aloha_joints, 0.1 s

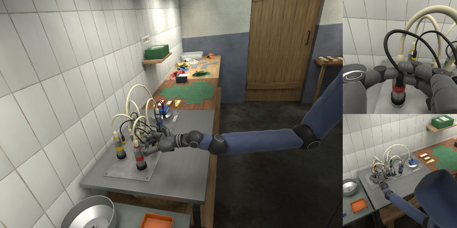R joints 13 11 -2 90 22 -27 96, 979 -462 166, 90 -38 -19, -39 -92 -1, 1, tips 0 -14 157, 15 4 158, -15 15 161. Torso joints 938. Base. Camera 883 288 701, -8 -88 -47, -98 15 -12
[0.232, 0.185, -0.035, 1.568, 0.383, -0.469, 1.672, 0.01, 0.000, -0.014, 0.157, 0.015, 0.004, 0.158, -0.015, 0.015, 0.161, 0.938, 0.000, 0.000, 0.000]

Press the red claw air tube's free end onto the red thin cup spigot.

[0.228, 0.184, -0.036, 1.540, 0.380, -0.441, 1.679, 0.00, 0.000, 0.005, 0.145, 0.015, -0.008, 0.149, -0.015, -0.005, 0.150, 0.936, 0.000, 0.000, 0.000]
